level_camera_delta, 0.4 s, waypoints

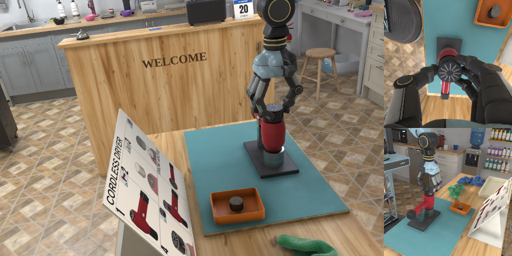R 196 421 889, 0 100 0, -99 0 -16, 50, tips 0 -33 175, 30 23 176, 0 40 178, -30 27 176. Camera 634, -5 46 89, 99 10 0

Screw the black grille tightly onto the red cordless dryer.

R499501499502588499486t500520494i500499500m500476495r500494499
